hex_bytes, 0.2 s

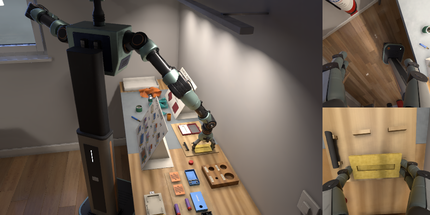R 276 1033 1335, -4 98 20, 98 0 19, 108, tips 0 -63 146, 12 61 146, -12 61 147. L -571 687 1895, 0 100 0, 93 0 -36, 126, tips 0 75 145, 12 -74 147, -12 -74 147. Base. Camera 1061, 1 49 87, 100 -1 0

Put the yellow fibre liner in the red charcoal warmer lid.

84B81075F80F7E27AE43F8008008008007E78028007F07F5800800800800800800000800800800800800800800800800800800800
